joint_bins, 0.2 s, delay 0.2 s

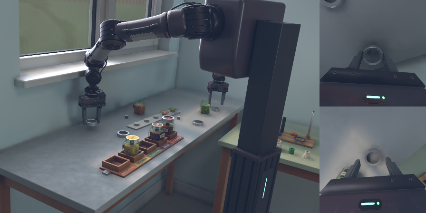R joints 83 59 -124 66 -51 11 -50, 473 -499 866, 0 0 -100, -48 -88 0, 70. L joints 74 31 -108 54 -61 4 106, 570 282 856, 0 0 -100, 17 98 0, 55. Torso joints 854. Base. Camera -722 1136 1421, 68 -67 -29, -68 -73 9

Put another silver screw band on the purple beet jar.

118 121 129 118 136 131 129 162 128 128 128 128 128 128 128 105 128 128 128 128
